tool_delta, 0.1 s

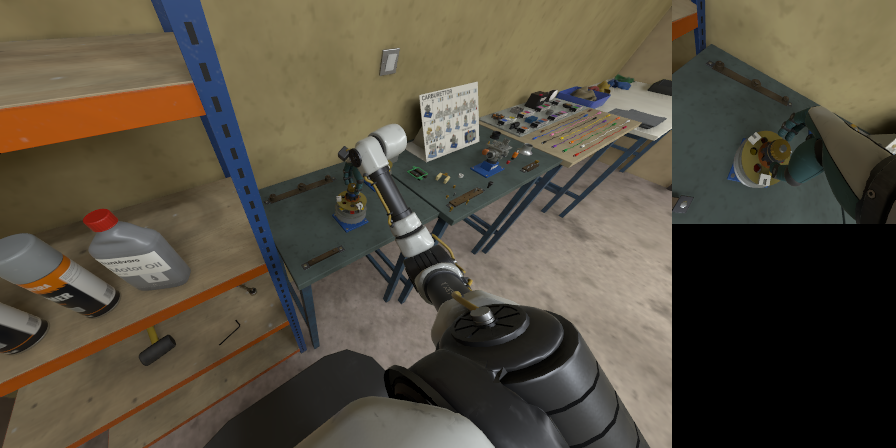R 61 453 588, -7 100 -4, -36 1 93, 43, tips 15 18 124, 24 75 125, 6 76 125, -10 40 66, -22 39 59. Base. Head -31 46. Camera 611, 1 73 68, 100 -1 0

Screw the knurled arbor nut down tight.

R501500500499500500492t500504501i500495500m500495500r500500500l500500500 B500500500
